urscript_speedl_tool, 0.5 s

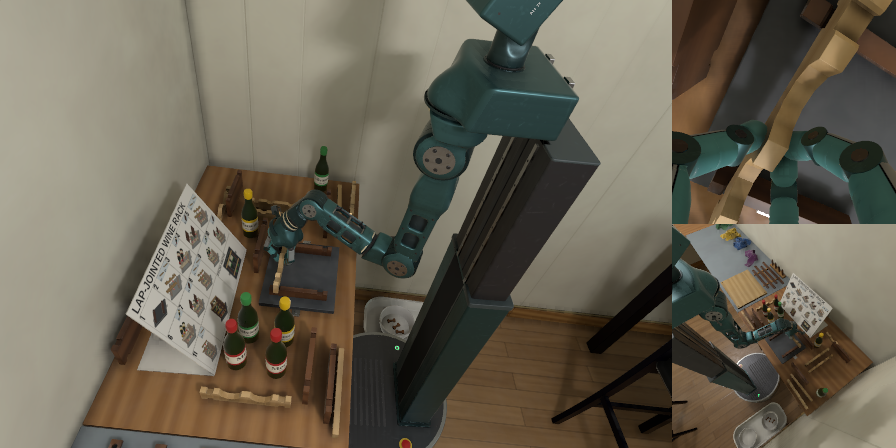R -59 950 786, -1 100 0, 100 1 -7, 5, tips 0 -21 152, 5 3 150, -5 3 150. Base. Camera 1026, 7 71 70, 100 -10 0

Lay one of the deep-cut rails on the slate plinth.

speedl(in_tool([0.000, 0.000, 0.023, -0.01, 0.00, 0.00]), a=5)
rq_move(192)
set_thumb([0.000, 0.000, 0.000])
set_index([0.000, 0.000, 0.000])
set_middle([0.000, 0.000, 0.000])
set_base([0.000, 0.000, 0.000])
